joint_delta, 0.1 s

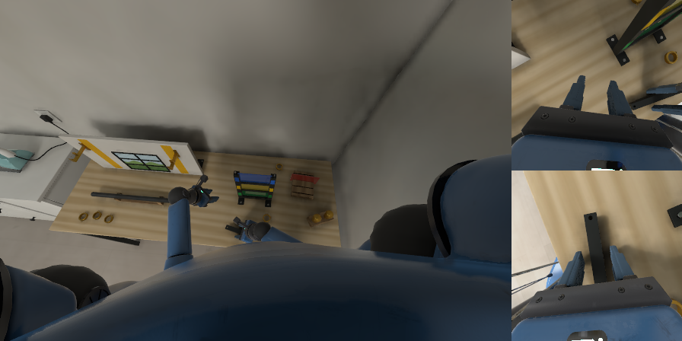R joints -46 -14 78 14 -35 155, 280 40 19, 23 45 -86, 89 -46 0, 48. L joints 4 -7 94 27 -72 116, 450 146 131, 29 -41 -87, -82 -57 0, 42. Torso joints 842. Base. Camera 95 -10 989, 47 -8 -88, -16 -99 0

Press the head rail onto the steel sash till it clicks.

R499501499499500502500 L500500499500500500500 B500500500
